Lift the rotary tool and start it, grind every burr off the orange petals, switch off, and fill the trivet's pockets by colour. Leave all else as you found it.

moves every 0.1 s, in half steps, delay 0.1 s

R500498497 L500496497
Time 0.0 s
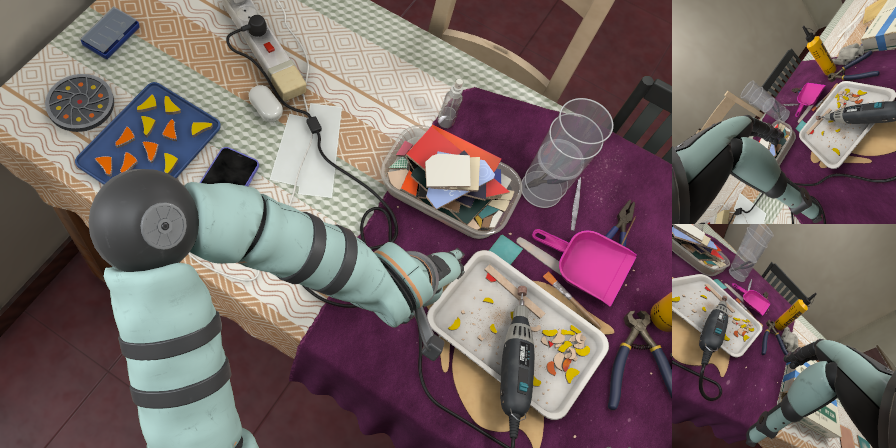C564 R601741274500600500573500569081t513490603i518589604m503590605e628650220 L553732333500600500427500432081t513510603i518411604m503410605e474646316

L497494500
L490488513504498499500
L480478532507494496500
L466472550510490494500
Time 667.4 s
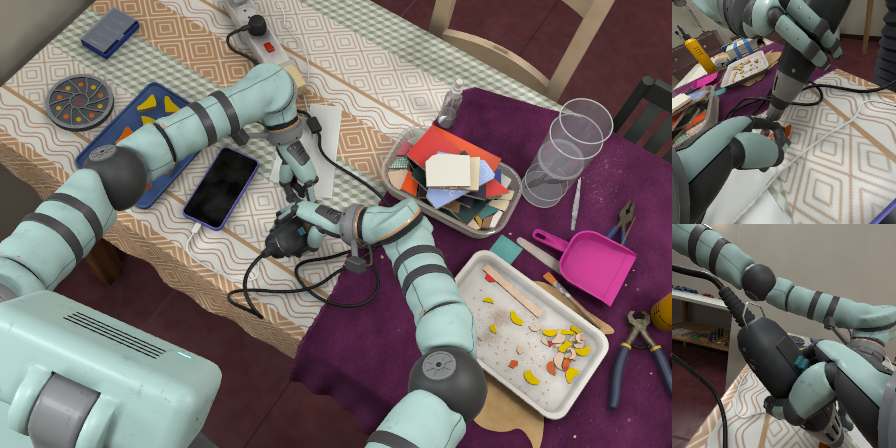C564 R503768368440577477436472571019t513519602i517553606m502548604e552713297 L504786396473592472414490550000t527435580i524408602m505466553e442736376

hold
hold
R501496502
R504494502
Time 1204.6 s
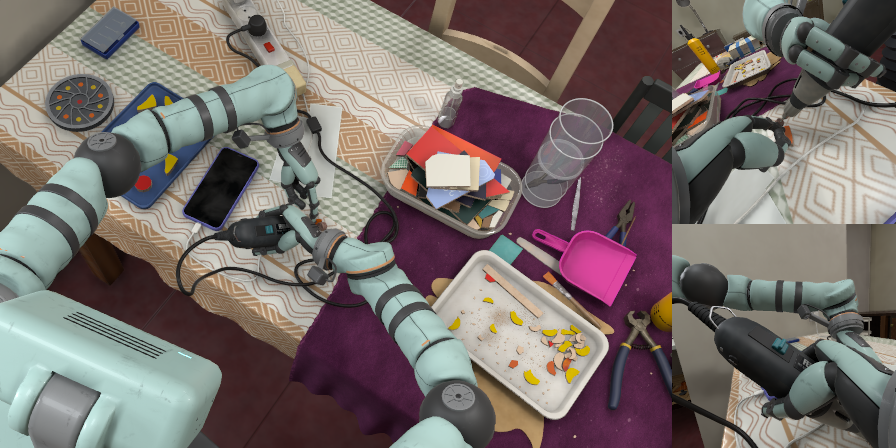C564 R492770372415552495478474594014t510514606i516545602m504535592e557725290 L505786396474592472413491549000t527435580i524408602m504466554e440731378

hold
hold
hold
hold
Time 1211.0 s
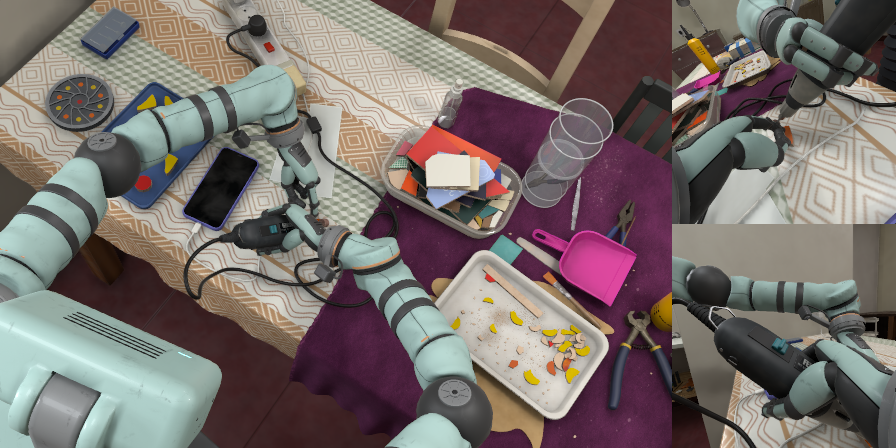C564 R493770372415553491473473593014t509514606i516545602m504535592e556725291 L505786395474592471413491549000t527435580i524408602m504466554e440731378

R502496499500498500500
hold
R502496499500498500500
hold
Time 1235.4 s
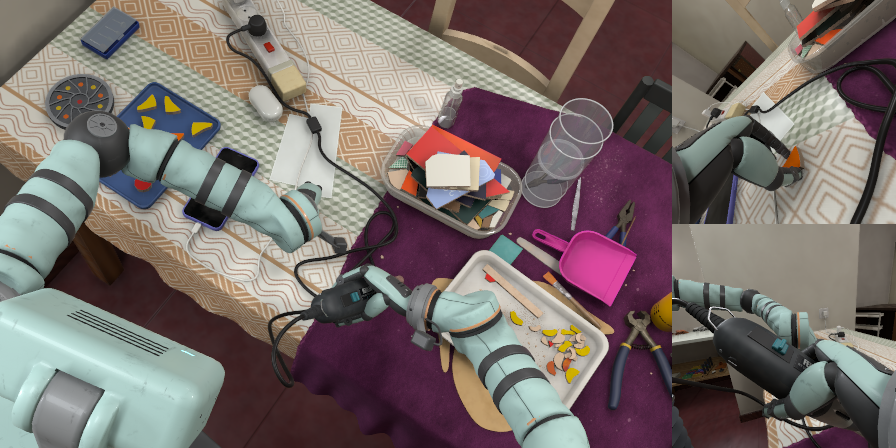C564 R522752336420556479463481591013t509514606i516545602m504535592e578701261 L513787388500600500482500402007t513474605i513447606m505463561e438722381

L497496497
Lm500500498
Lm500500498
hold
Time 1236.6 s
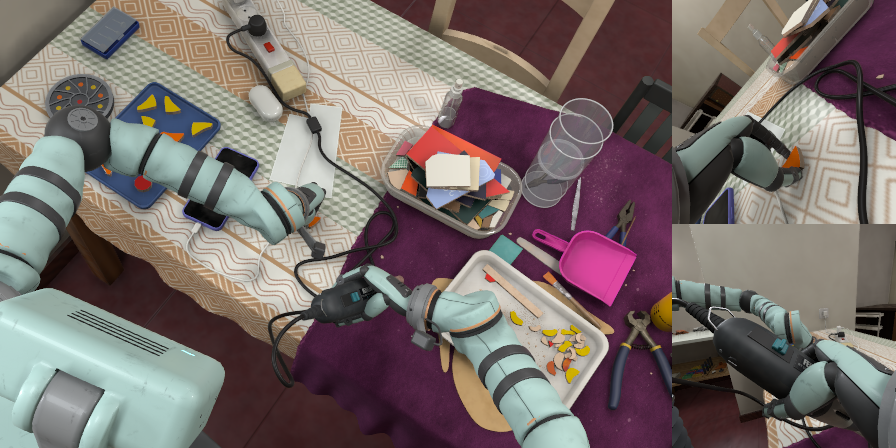C564 R522752336420556479463481591013t509514606i516545602m504535592e578701261 L513787387500600500443500417007t513474604i513447606m505463557e428721384

L500496497500562500500
L499496498499564498500
L497496497499564498500
L497496497500564500500
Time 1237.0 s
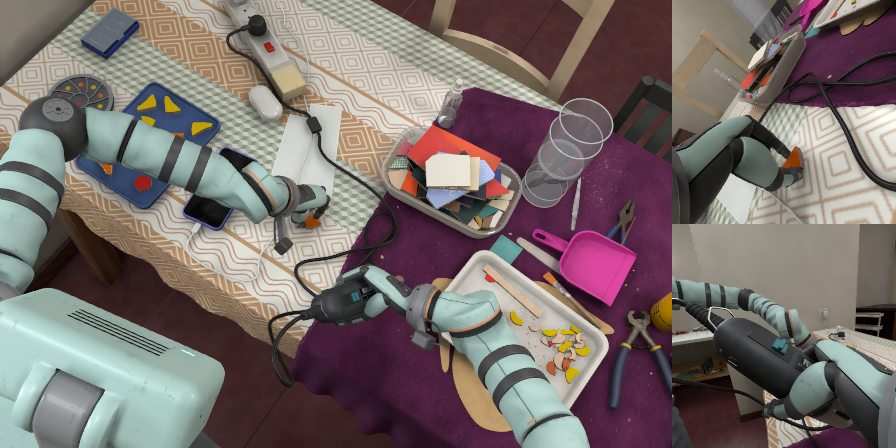C564 R522752336420556479463481591013t509514606i516545602m504535592e578701261 L513787387500600500415500448007t513474604i513447606m505463557e423719385

L499496498498564501500
L500496497500562500500
L500496497500562500500
L500496497500564500500
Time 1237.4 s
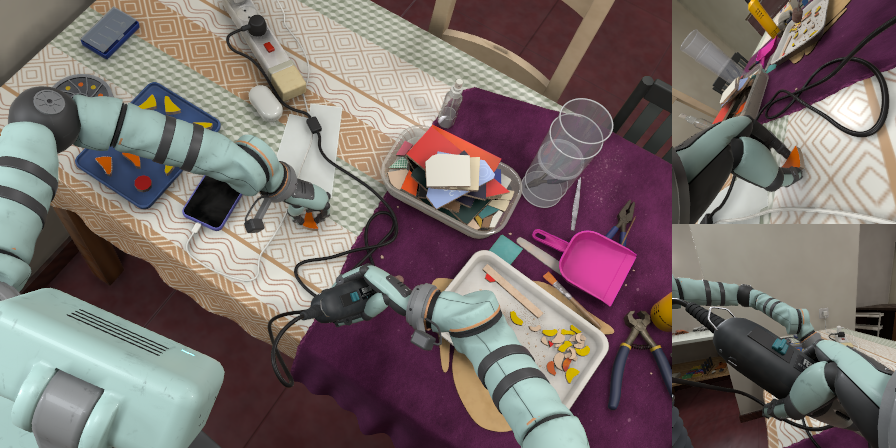C564 R522752336420556479463481591013t509514606i516545602m504535592e578701261 L513787387500600500400500493007t513474604i513447606m505463557e422715385

L499496496500564500500
L498496494500564500500
L499496493499564498500
L500498494499564498500
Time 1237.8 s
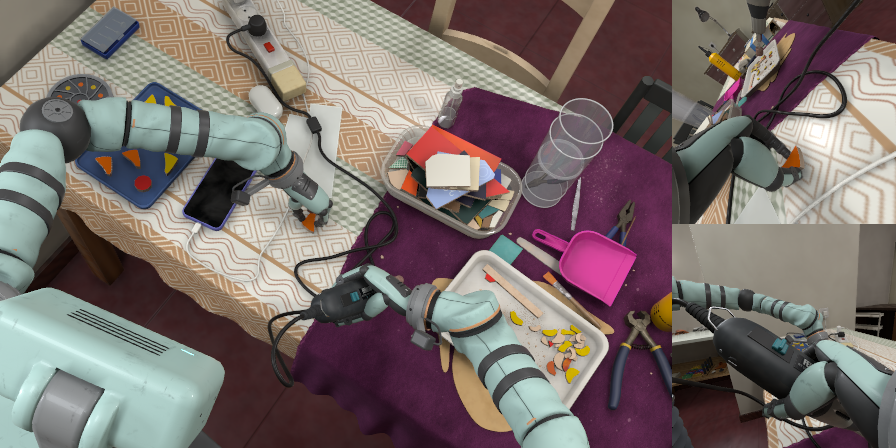C564 R522752336420556479463481591013t509514606i516545602m504535592e578701261 L514786387499600500411499545007t513474604i513447606m505463557e426723384

L499498496500564500500
L499496496500560500500
L499496496502554499500
L499498496503540500500
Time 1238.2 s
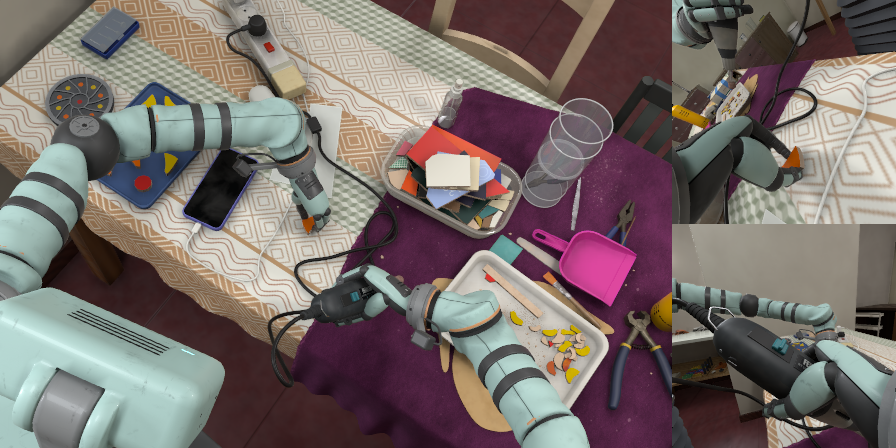C564 R522752336420556479463481591013t509514606i516545602m504535592e578701261 L514787386500600499436501577007t513474604i513447606m505463557e434726381

L499498496501524502500
L497498497
hold
hold
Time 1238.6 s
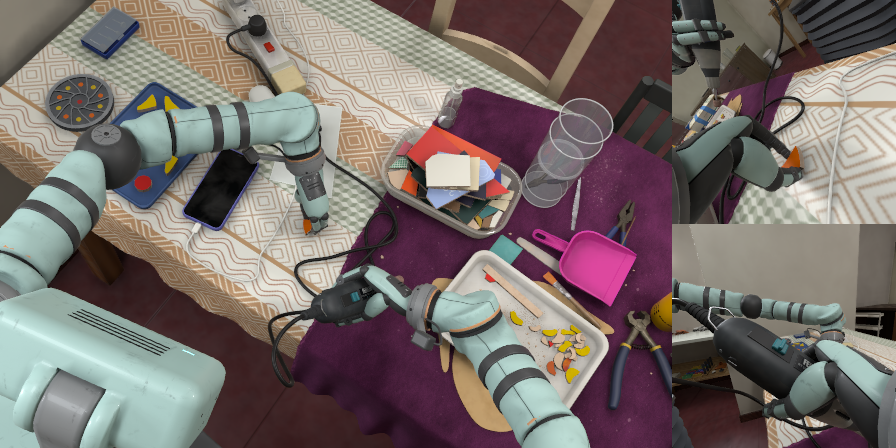C564 R522752336420556479463481591013t509514606i516545602m504535592e578701261 L514787386500600500454500589007t513474604i513447606m505463557e440727379

hold
Lt500497499i500502499
Lt500501500i500501500
Li500499500
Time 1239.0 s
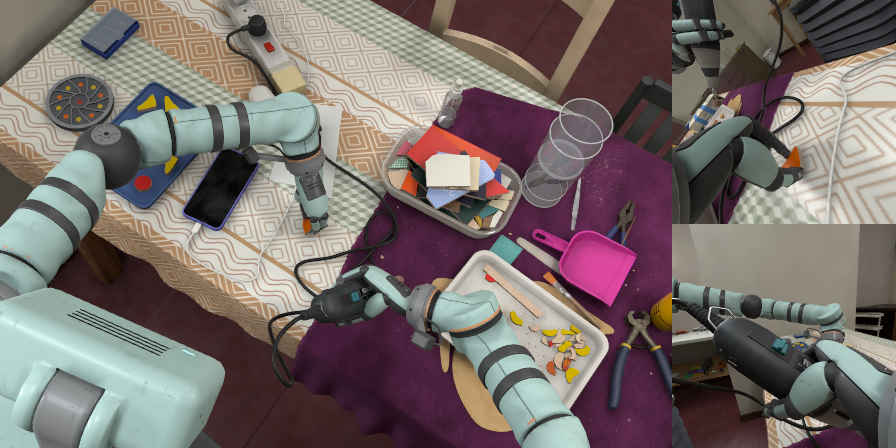C564 R522752336420556479463481591013t509514606i516545602m504535592e578701261 L514787386500600500453500588007t512475604i513446605m505463557e440727379

Lt500502500i500498500
Lt500502500i500498500
Lt500503500i500497500
Lt500504500i500496500m500500502
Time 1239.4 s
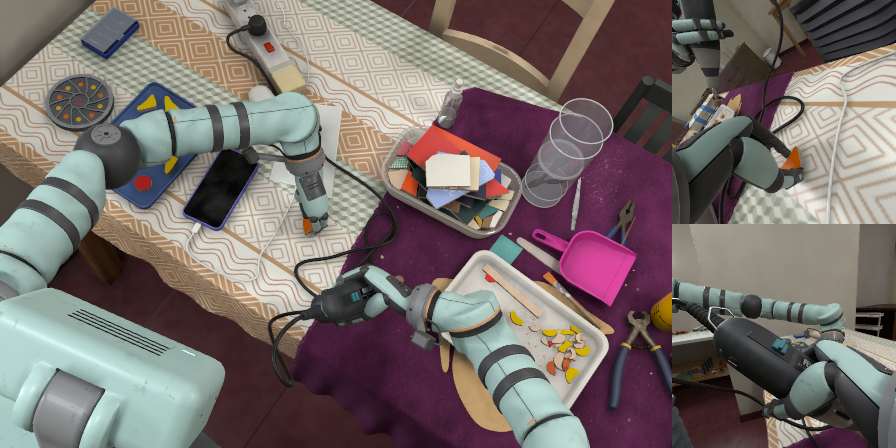C564 R522752336420556479463481591013t509514606i516545602m504535592e578701261 L514787386500600500453500588010t512477605i513444606m505463557e440727379

Lm500501503
Lm500501503
Lm500500503
hold
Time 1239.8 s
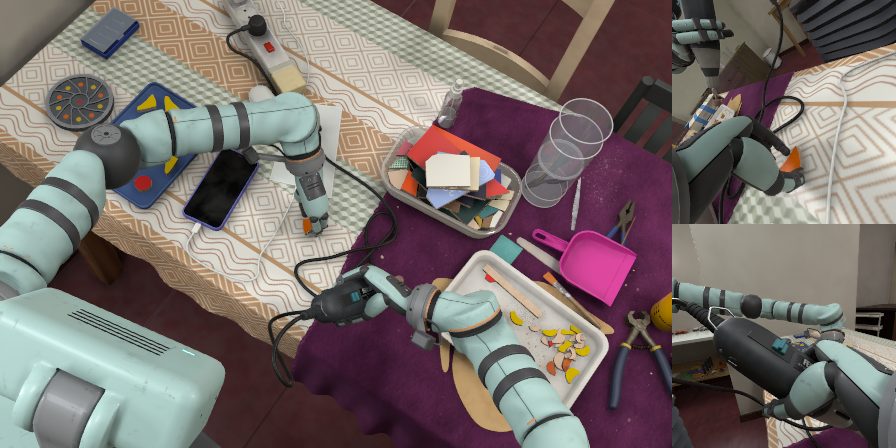C564 R522752336420556479463481591013t509514606i516545602m504535592e578701261 L514787386500600500453500588015t512480605i513441606m505464560e440727379

hold
Lm500500501
hold
hold
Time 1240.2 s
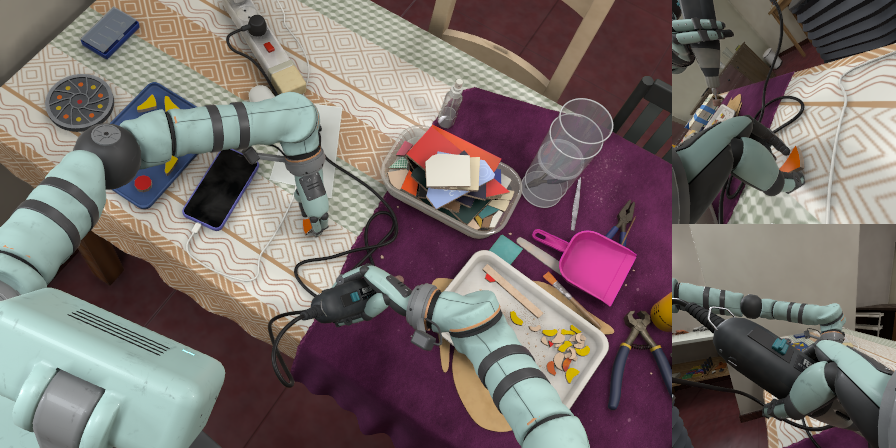C564 R522752336420556479463481591013t509514606i516545602m504535592e578701261 L514787386500600500453500588016t512480604i513440606m505464561e440727379

L499486498
L499476498
L497474497e504484502
L497476497
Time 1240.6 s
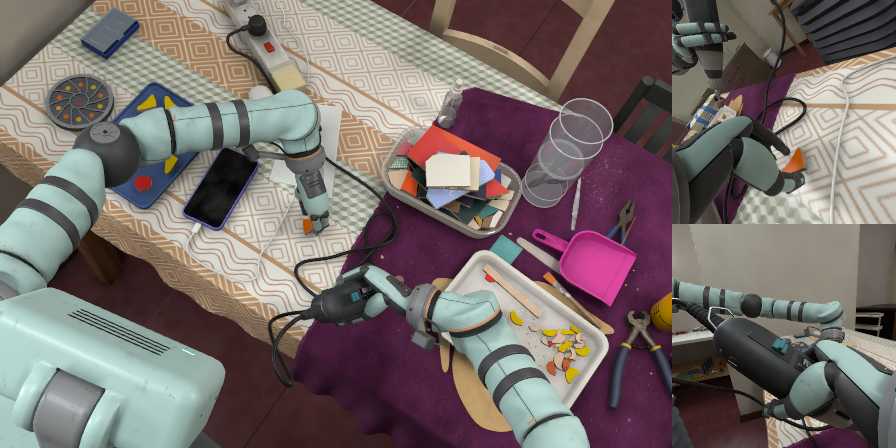C564 R522752336420556479463481591013t509514606i516545602m504535592e578701261 L514785386500600500453500588016t512480605i513440606m505464562e440726380

L497482497
hold
hold
hold
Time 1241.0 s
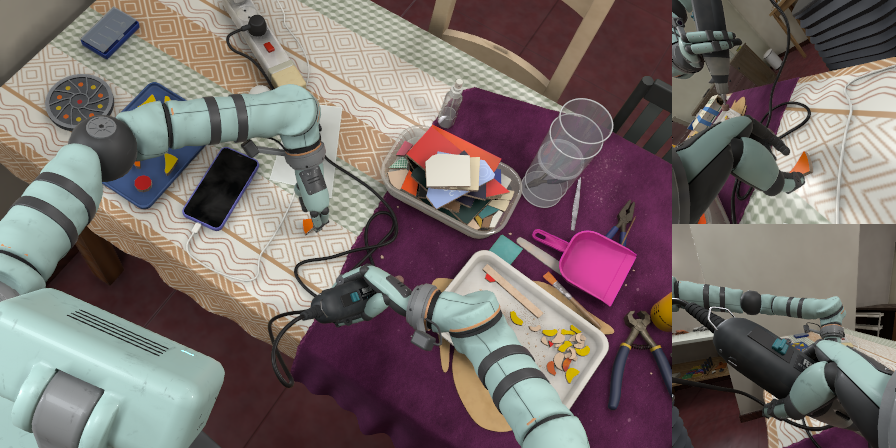C564 R522752336420556479463481591013t509514606i516545602m504535592e578701261 L514782386500600500453500588016t512480605i513440606m505464562e440724381

Lt504499500i500498500m500500501
Lt525487498i500482499m499498513
Lt541470487i501460492m497474539
Lt539455473i507449481m498430536
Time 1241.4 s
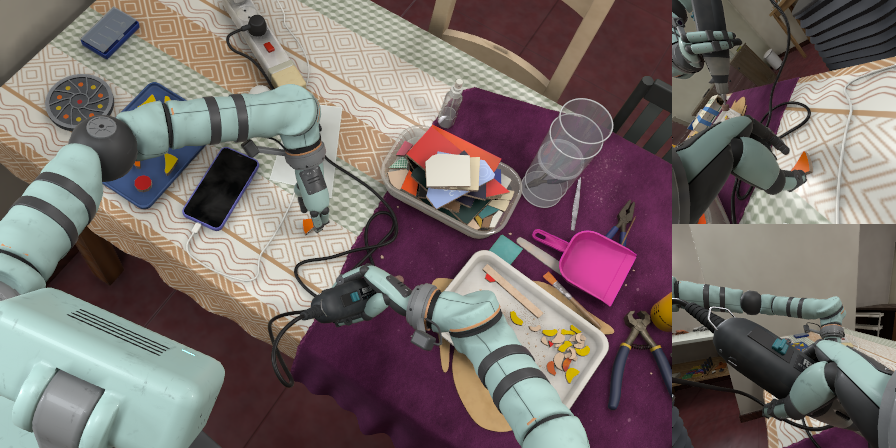C564 R522752336420556479463481591013t509514606i516545602m504535592e578701261 L514782386500600500453500588016t520478605i513435606m505464565e440724380

Lt517449463i507462480m499415511
Lt497459468i507480486m501436488
Lt488475480i504492493
Lt491489492i503498499m500493495
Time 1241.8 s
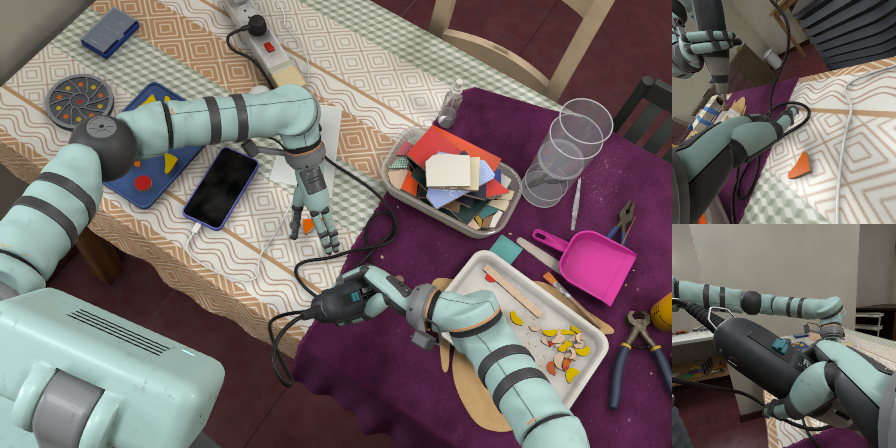C564 R522752336420556479463481591013t509514606i516545602m504535592e578701261 L514782386500600500453500588028t558424570i519385587m503383596e440724380

Lt495501503i502506506m500519511
Lt494509511i502516512m500567510
Lt487516515i503516512m501587477
Lt482517514i502514509m501565453
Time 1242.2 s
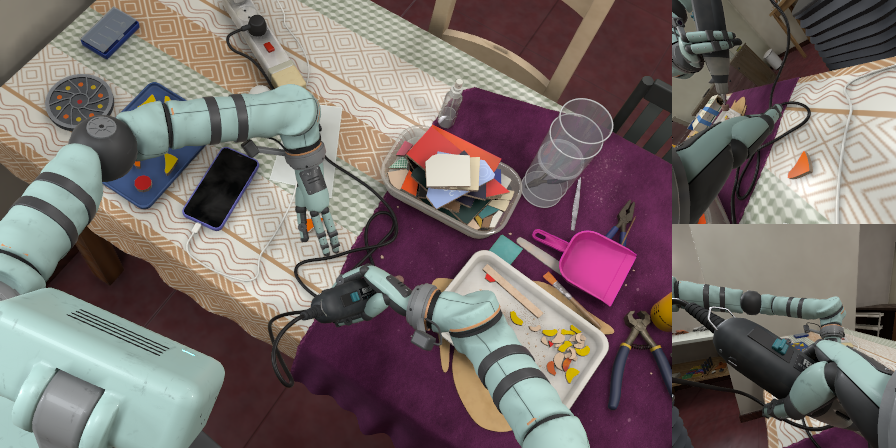C564 R522752336420556479463481591013t509514606i516545602m504535592e578701261 L514782386500600500453500588000t545420570i523393594m503422606e440724380

Lt484510506i501509505
Lt491506502i499509504
Lt496502500m500500494
Lt499502501i500503501m500499495
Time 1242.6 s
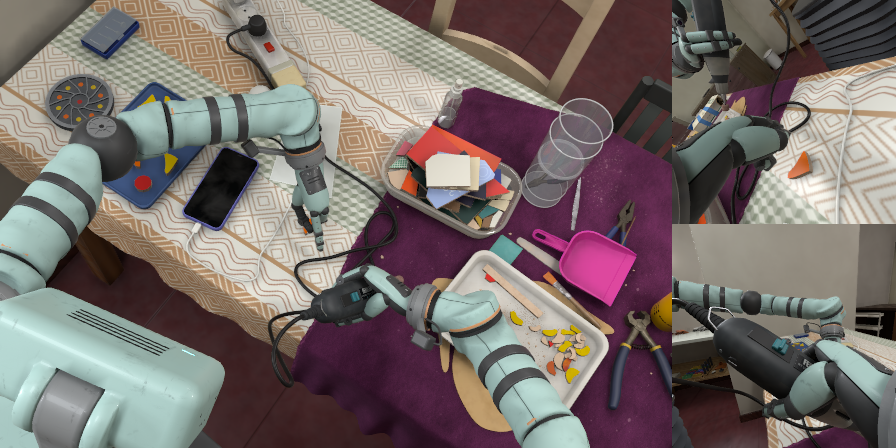C564 R522752336420556479463481591013t509514606i516545602m504535592e578701261 L514782386500600500453500588000t528433579i524406601m504467558e440724380

L496496501500498503500t500501500
L493496504498492507500t500501500
L488496510495482512500e505508496
L480494517491470518500e503512497
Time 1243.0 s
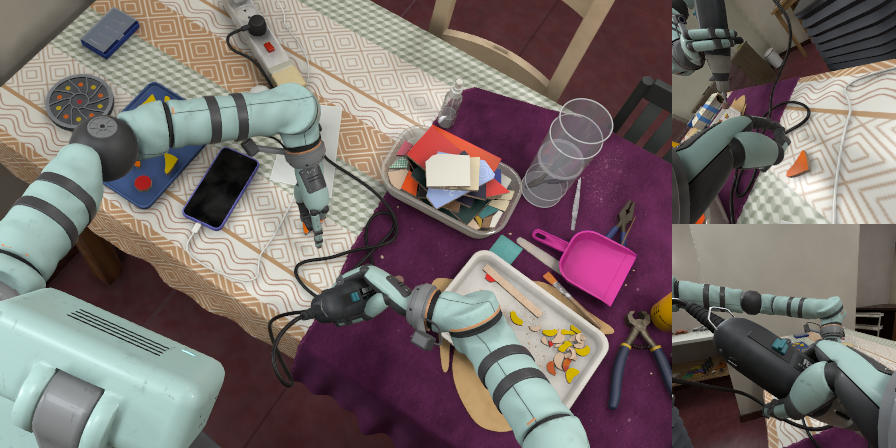C564 R522752336420556479463481591013t509514606i516545602m504535592e578701261 L513782387497600499451499587000t527434580i524408602m505466554e440724380

L475496524489462525500e502510496
L472494526489458527500e505506496
L474496525488456526500e505508496
L474496525488458526500e507504496
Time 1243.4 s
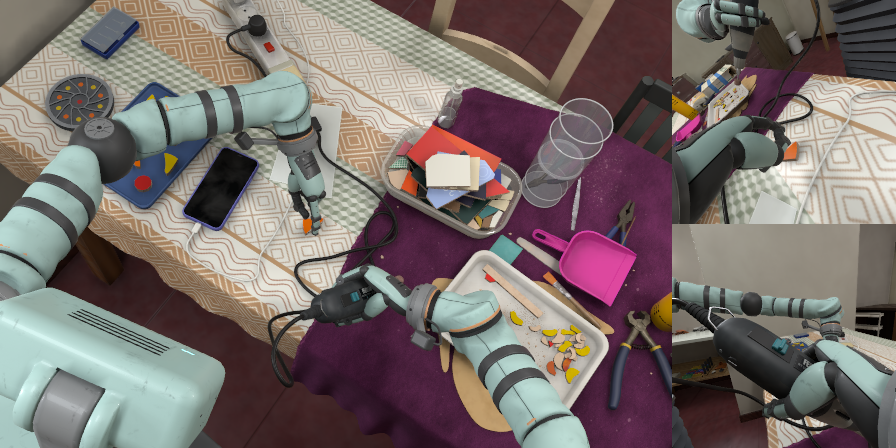C564 R522752336420556479463481591013t509514606i516545602m504535592e578701261 L508782392482598489430495571000t527434580i524408602m505466554e439725381

L477496519491466523500e510502497
L483496511494478515500e510504497
L490496506496488508500
hold
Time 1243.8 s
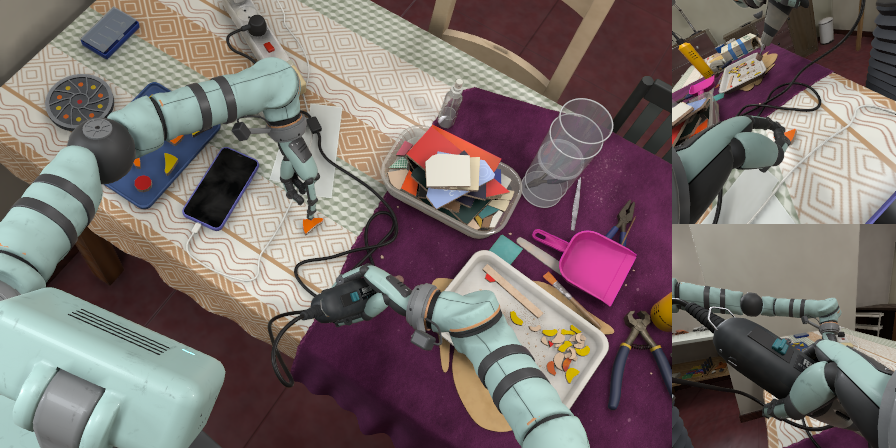C564 R522752336420556479463481591013t509514606i516545602m504535592e578701261 L504781396471592476416487552000t527434580i524408602m505466554e439726380

hold
hold
hold
hold
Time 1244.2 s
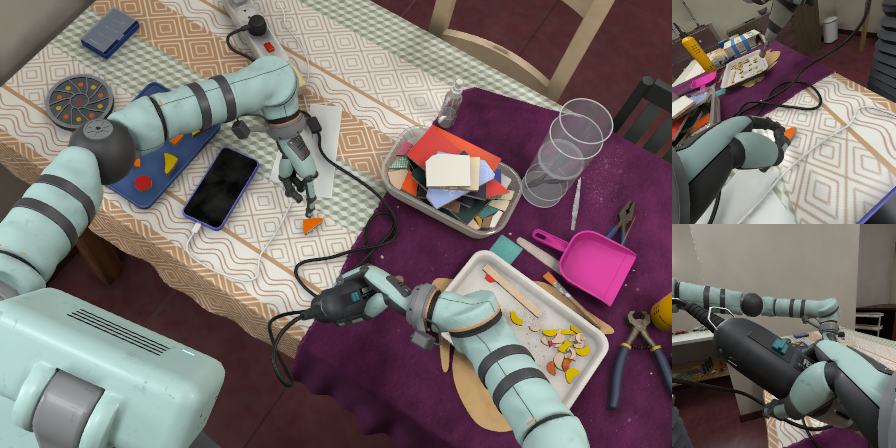C564 R522752336420556479463481591013t509514606i516545602m504535592e578701261 L503782396470592474415486550000t527434580i524408602m505466554e439726380

L498496494
hold
hold
hold
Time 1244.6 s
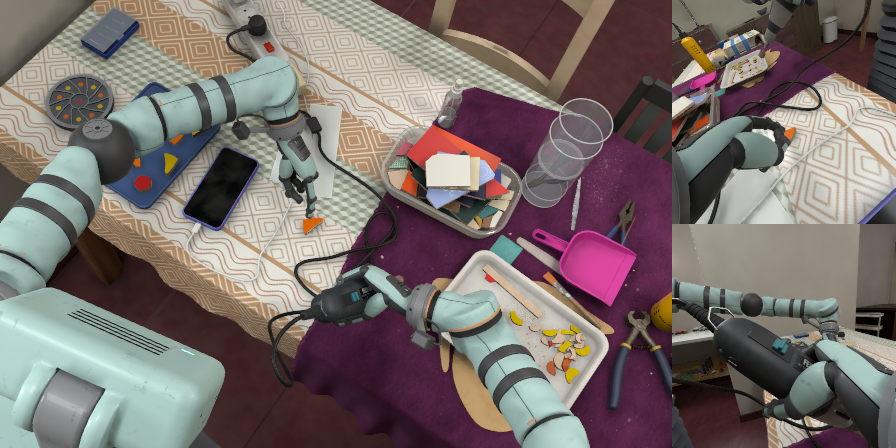C564 R522752336420556479463481591013t509514606i516545602m504535592e578701261 L503782396470592474415486550000t527434580i524408602m505466554e439726380

hold
hold
hold
hold
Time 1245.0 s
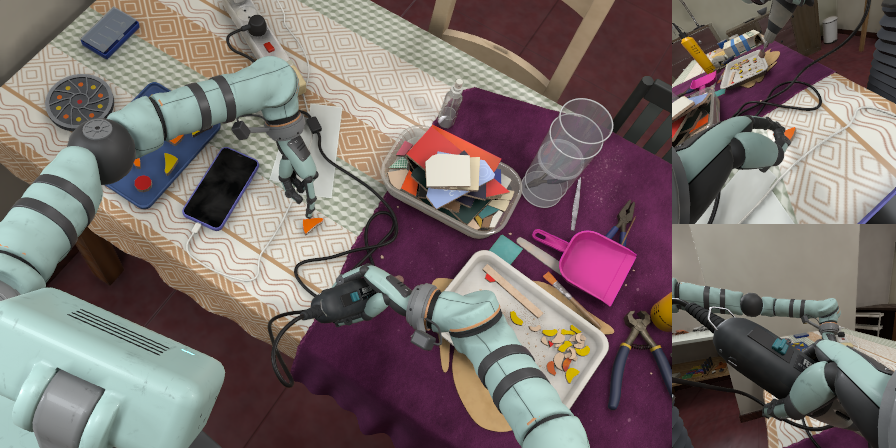C564 R522752336420556479463481591013t509514606i516545602m504535592e578701261 L503782396470592474415486550000t527434580i524408602m505466554e439726380

hold
R493496504500502500500 L499504496500498500500
R487498509500504500500 L499512496
R477502517503506500500 L497516497
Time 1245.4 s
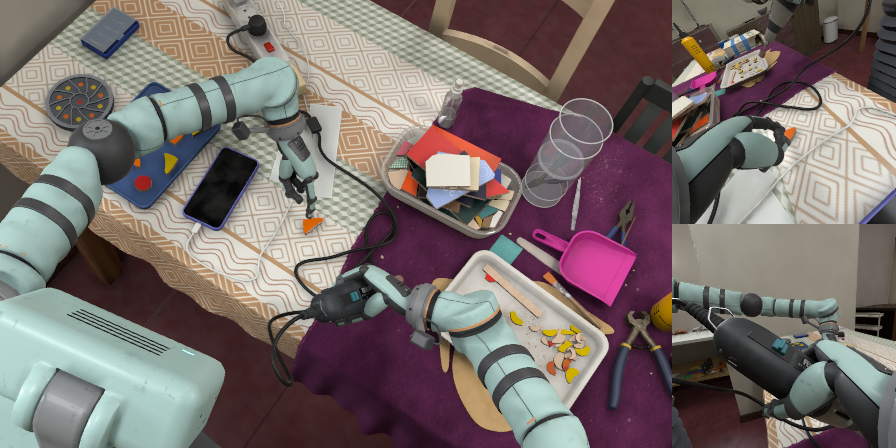C564 R521752337419555480464481591013t509514606i516545602m504535592e578702262 L503783396470592474414486550000t527434580i524408602m505466554e439727380

R468504524503508500500 L497516497
R464504528503508503500 L499514498
R465504530503508503500 L497512497
R465506530504510502500 L496514495
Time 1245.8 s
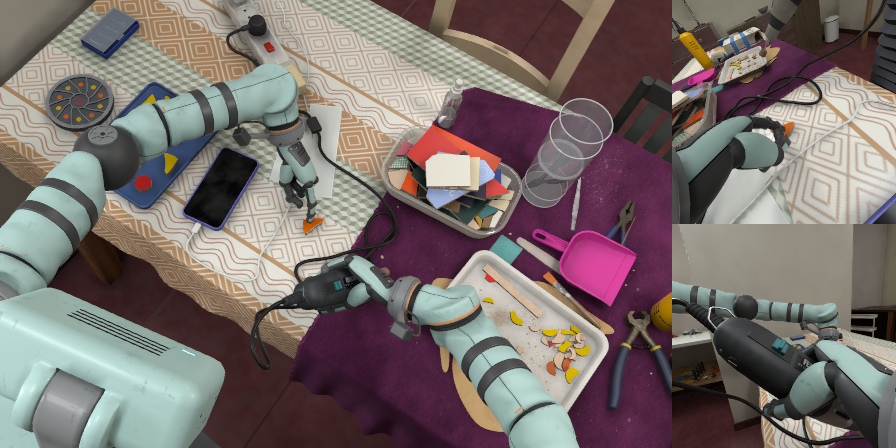C564 R514754343417554485469479593013t509514606i516545602m504535592e576706267 L504786396471592473414487550000t527434580i526406601m505466554e440729379

R463508531504510502500 L497514497
R465506533503510503500 Li496503502
R465506533503510503500 Li494504502
R465506533504510502500 Li493505503
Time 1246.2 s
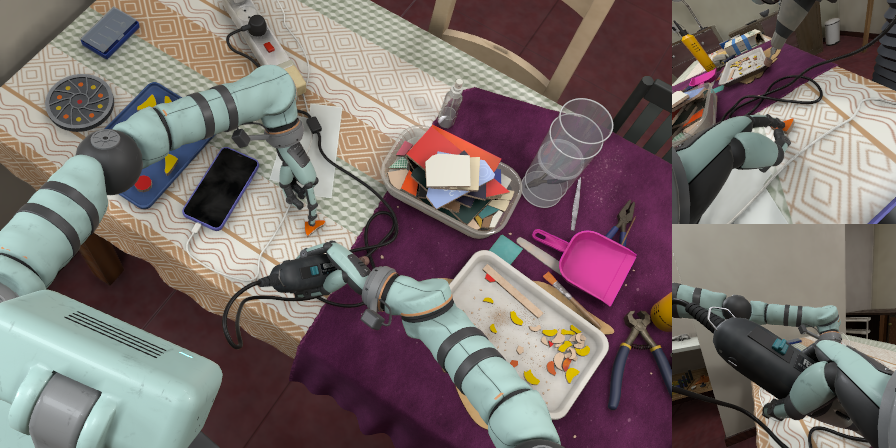C564 R507756350415552491475477594013t508514606i516545602m504535592e574710271 L504787396472592473414489550000t527434580i530402599m505466554e441729379

R463506531504510502500 Li492506503
R465506530503510503500 Li491507504
R468506530503508503500 Li491510504
R472504526504508502500 Li490509504
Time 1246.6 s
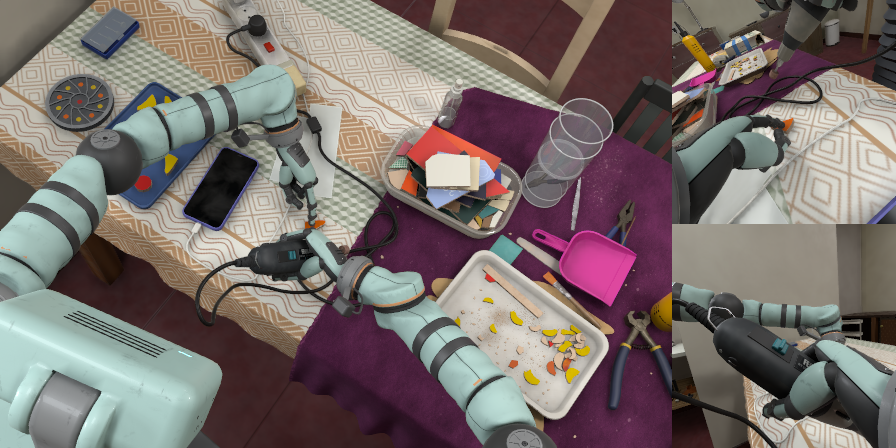C564 R499758357414551497482475595013t508514606i516545602m504535592e571716276 L504787396472592472414489550000t527434580i529402599m505466554e441729379

R477506519 Li492510504
R485504513 Li491511504
R492506509500502500500
R492506506 Li491512505
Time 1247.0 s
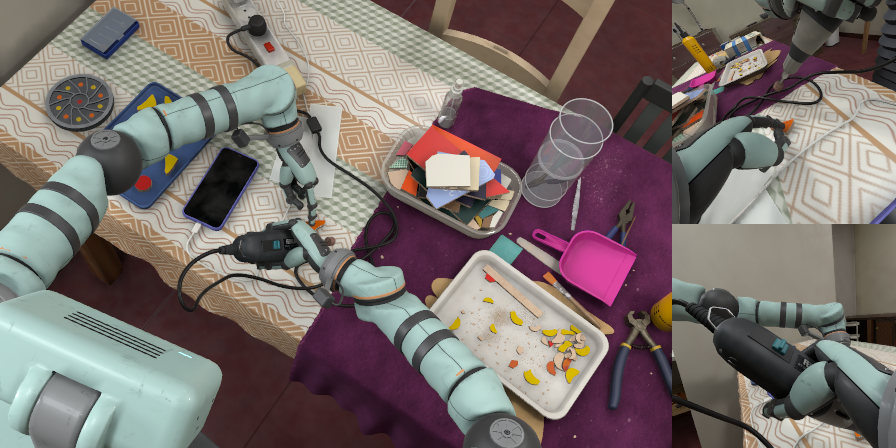C564 R494760362413550501485473595013t508514606i516545602m504535592e567721280 L504787396472592472414489550000t527434580i528404600m505466554e441729378

R492504506 Li490513505
R492504506 Li490514505
R492506506 Li490514505
R494506508 Li489514504
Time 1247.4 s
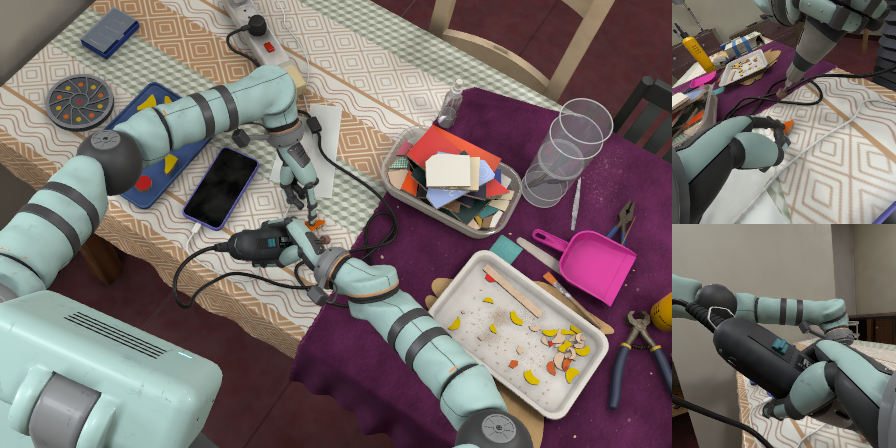C564 R492762363413549501486473595013t508514606i516545602m504535592e566723281 L504787396473592472414490550000t527434580i528404601m505466554e441729378

R494504508
R491504508 Li489515504
R494506508 Li488517504
R494506508 L493512501i488518504
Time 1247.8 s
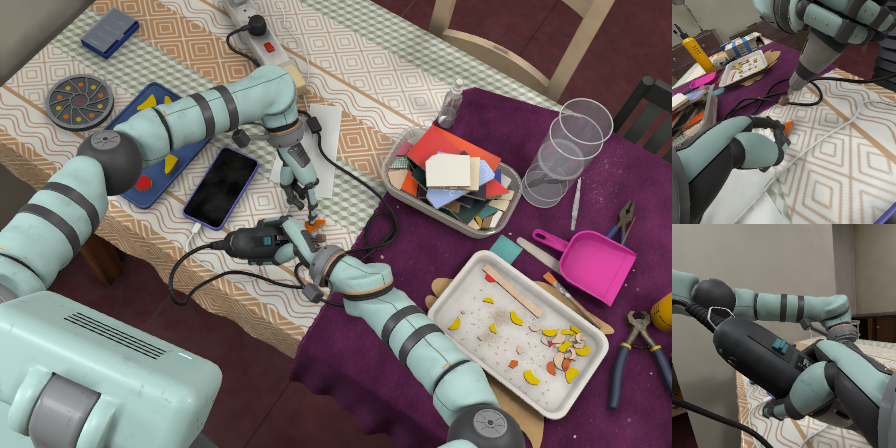C564 R491765365413549501486473595013t508514606i516545602m504535592e564725284 L504787395473592472414490550000t527434580i526405601m505466554e441729378

R492506506
R494502505 Li491517504
R497500503 Li491517504
R500498503
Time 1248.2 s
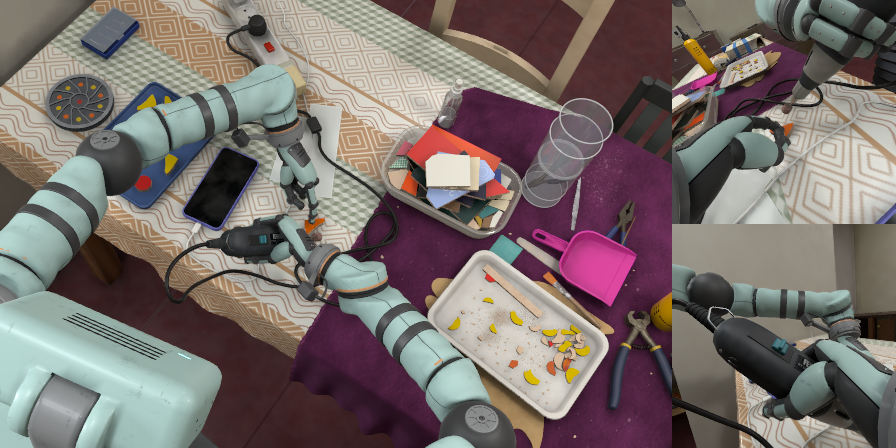C564 R489766366413549501486473595013t508514606i516545602m504535592e562726285 L504786395473592472414490550000t527434580i524407601m505466554e441729379

hold
Li491518504
R500496500
Li492518505
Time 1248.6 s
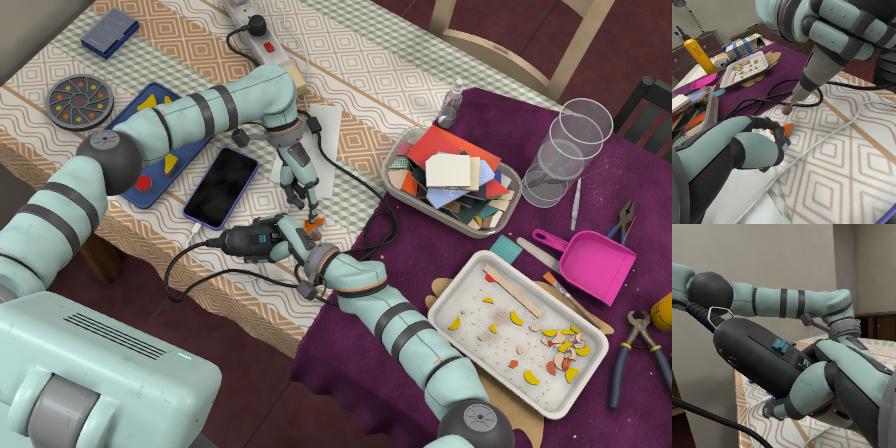C564 R489767367413549501486473595013t508514606i516545602m504535592e562726285 L504786395473592472414491550000t527434580i524407601m505466554e441729379

hold
R501496502
hold
Li492517504
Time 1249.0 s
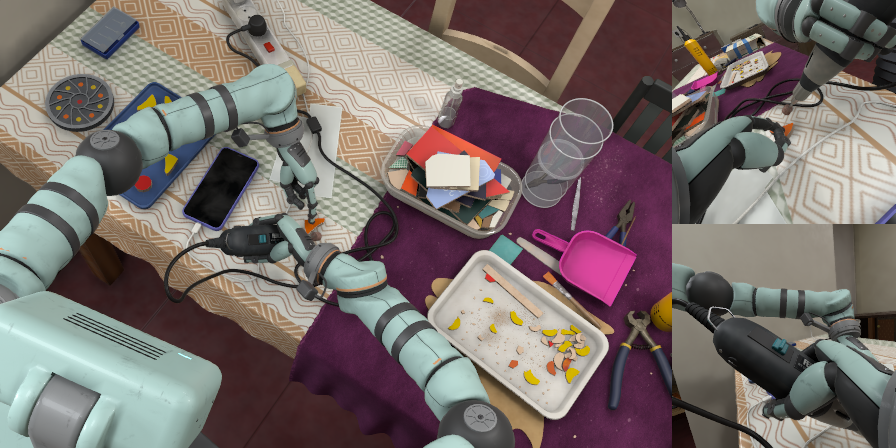C564 R489766367413549502486473595013t508514606i516545602m504535592e562726285 L504786396473592472414491550000t527434580i524407602m505466554e441729379

hold
hold
hold
R497504505499500498500
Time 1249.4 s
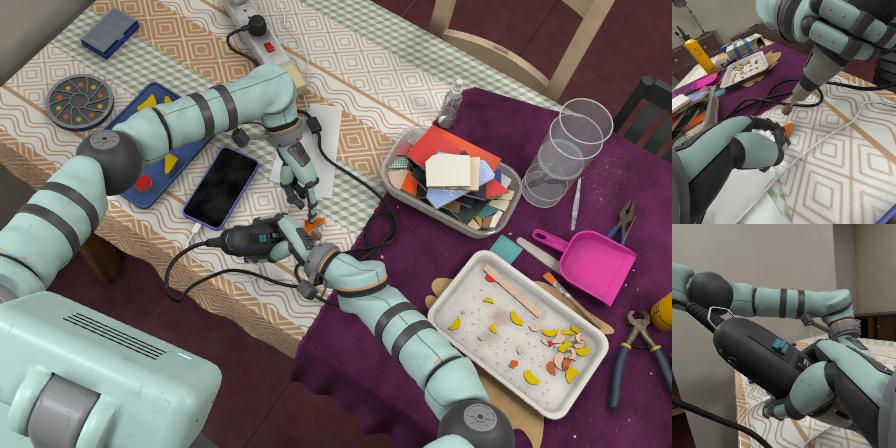C564 R489766367413549502486473595013t508514606i516545602m504535592e562726285 L504786396473592472414491550000t527434580i524407602m505466554e441729379

R494510508 Li493517504
R494510508497498500500
R492506506
R494502505 Li493517503
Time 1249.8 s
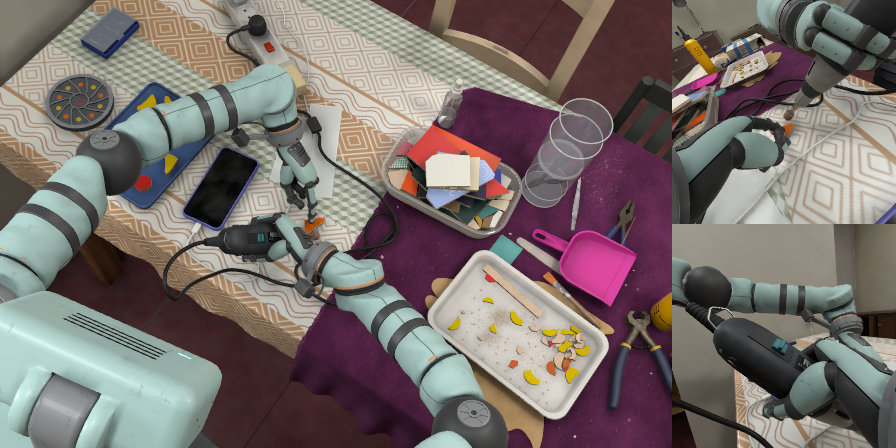C564 R488769368413549500485474595013t508514606i516545602m504535592e559727287 L504786396473592472414491550000t527434580i524407602m505466554e441729379

R497500503 Li493516503
R498498501 Li493517503
R498498501
hold
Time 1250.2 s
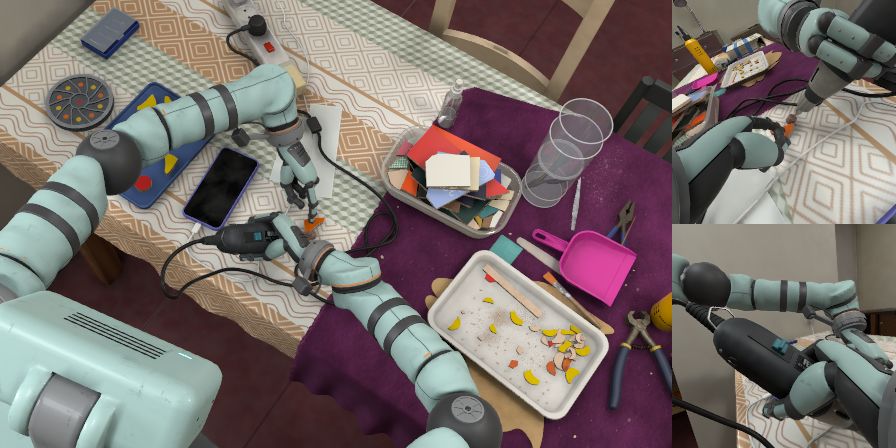C564 R487770369413549500485474595013t509514606i516545602m504535592e559728287 L504786396473592472414491550000t527434580i524408602m505466554e441729379

hold
hold
R500494500
R500494500499496498500
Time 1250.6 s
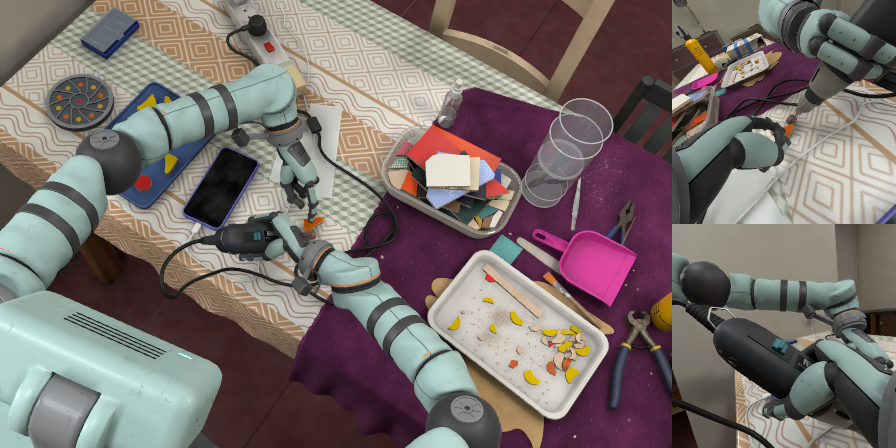C564 R487770369413549500485474595013t509514606i516545602m504535592e559728288 L504786396474592472414491550000t527434580i524409602m505466554e441729379

hold
R499496498
Li494515503
R499496498
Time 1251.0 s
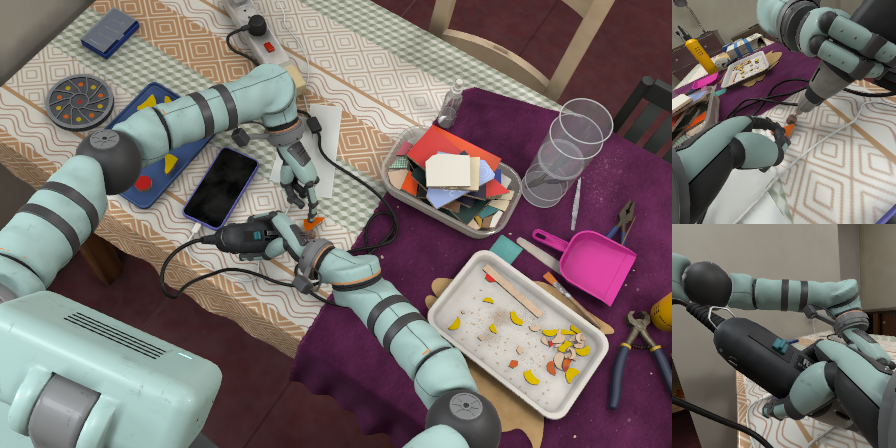C564 R487770369413550498484474595013t509514606i516545602m504535592e559727288 L504786396474592472414491550000t527434580i523409602m505466554e441729379

hold
Li494514504
hold
R499496498 Li494513503
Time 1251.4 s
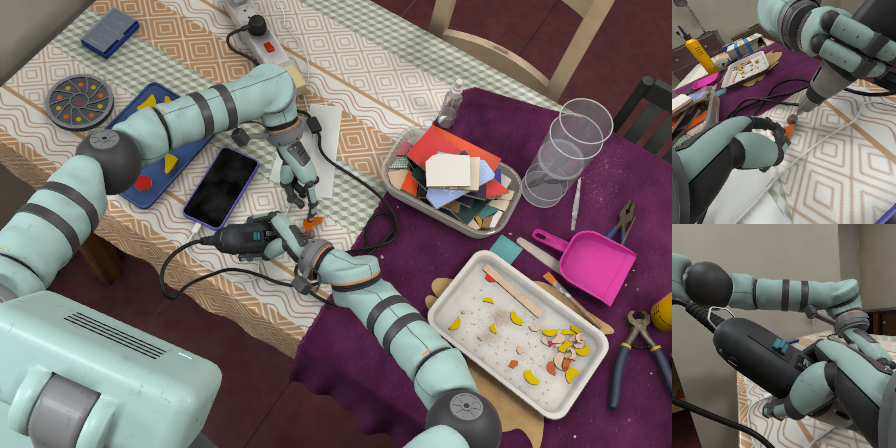C564 R487769369413550498484474595013t509514606i516545602m504535592e559727288 L504786396474592472414491550000t527434580i524410603m505466554e441729379

Li494512503
hold
Li494511503
hold
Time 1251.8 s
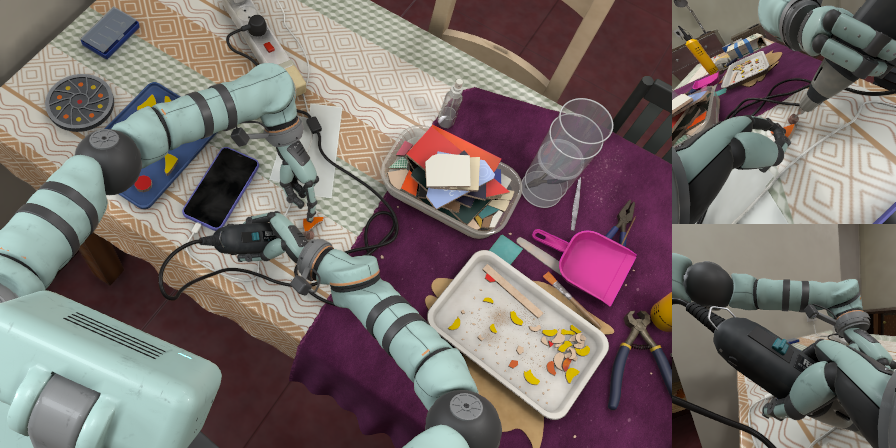C564 R486769368413550498484474595013t509514606i516545602m504535592e559727288 L504786396474592472414491550000t527434580i524410603m505466554e441729379

Li494511503
hold
hold
Li494511502
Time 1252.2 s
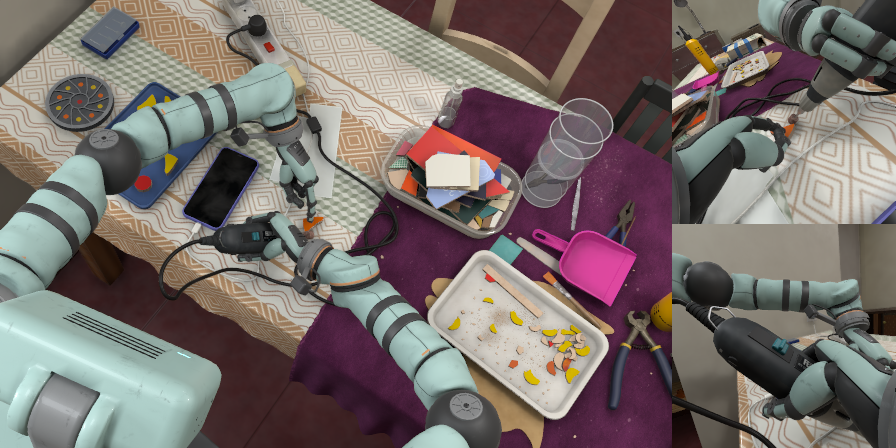C564 R486769369413550498484474595013t509514606i516545602m504535592e559727288 L504786396474592472414491550000t527434580i524409603m505466554e441729379

Li494510502
hold
hold
Li495510503
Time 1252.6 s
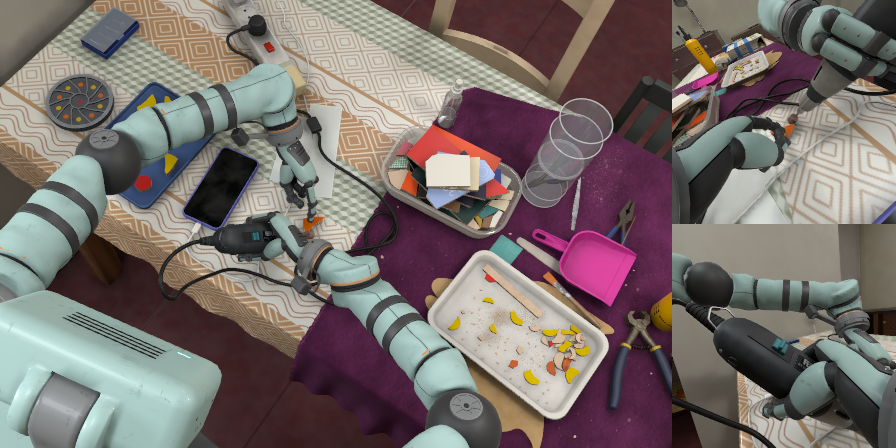C564 R486769369413550498484474595013t509514606i516545602m504535592e559727288 L504786396474592472414491550000t527434580i524409602m505466554e441729379

hold
R500498500
hold
Li494510503
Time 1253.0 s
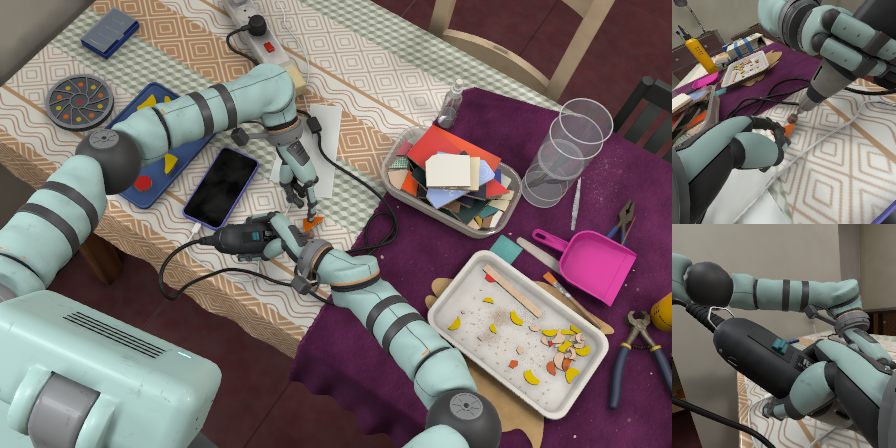C564 R486770369413550498484474595013t509514606i516545602m504535592e559727288 L504786396474592472414491550000t527434580i524408602m505466554e441729379

R503496500
hold
Li494510503
hold
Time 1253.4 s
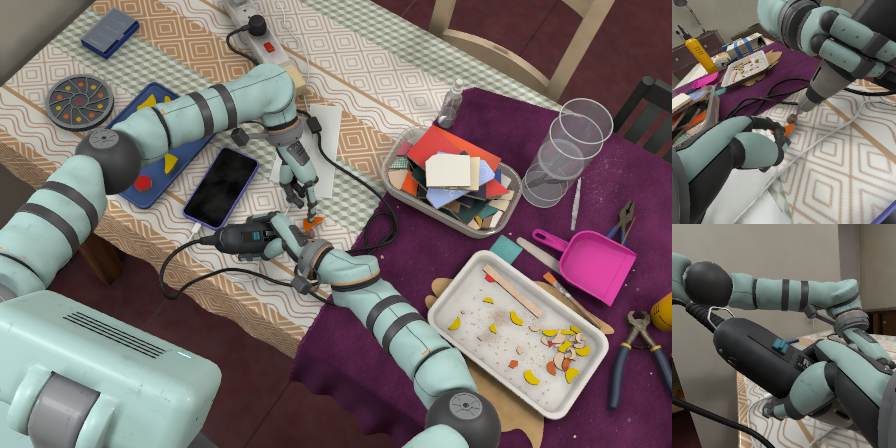C564 R487770369413550498484474595013t509514606i516545602m504535592e559727288 L504786396473592472414490550000t527434580i524408602m505466554e441729379

hold
hold
hold
hold
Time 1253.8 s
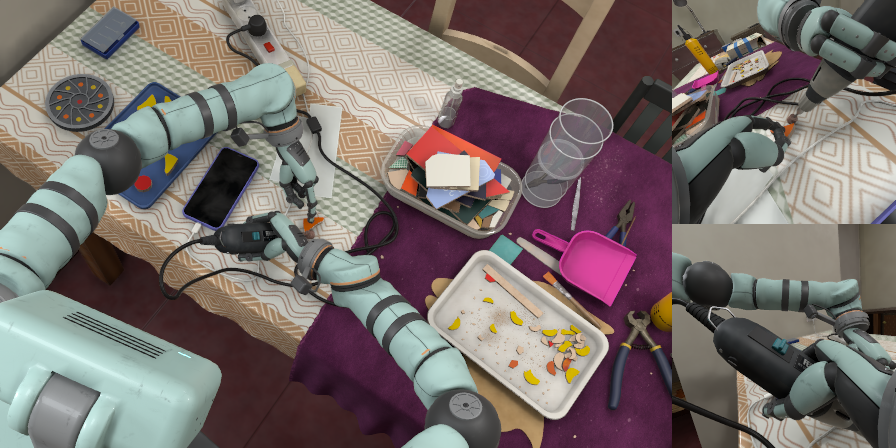C564 R487770369413550498484474595013t509514606i516545602m504535592e559727288 L504786396473592472414490550000t527434580i524407602m505466554e441729379

hold
hold
Li494511503
hold
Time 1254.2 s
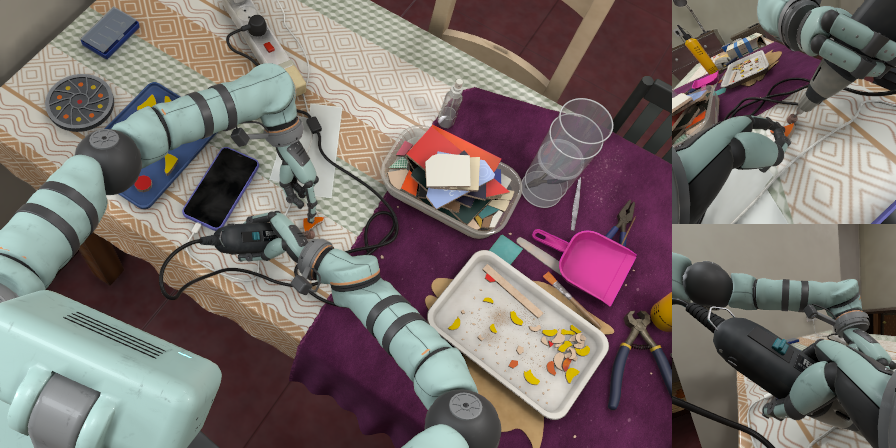C564 R487770369413550498484474595013t509514606i516545602m504535592e559727288 L504786396473592472414490550000t527434580i524407602m505466554e441729379

hold
Li493512503
hold
hold
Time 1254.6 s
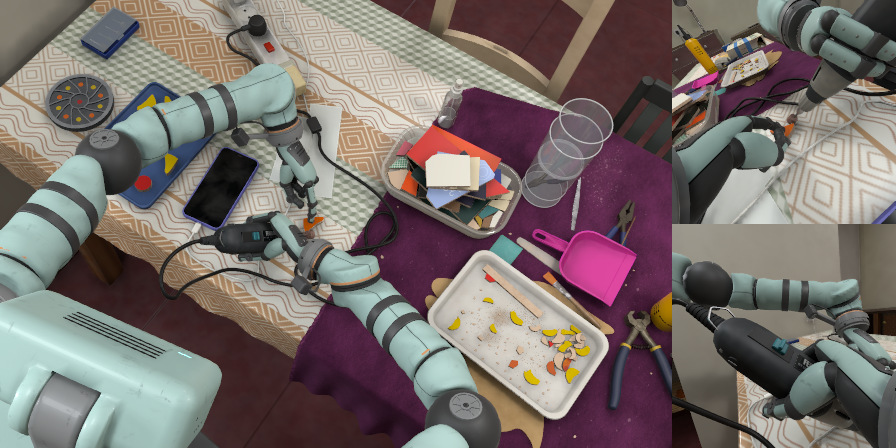C564 R487770369413550498484474595013t509514606i516545602m504535592e559727288 L504786396473592472414490550000t527434580i524407602m505466554e441729379

R501496502
hold
hold
hold
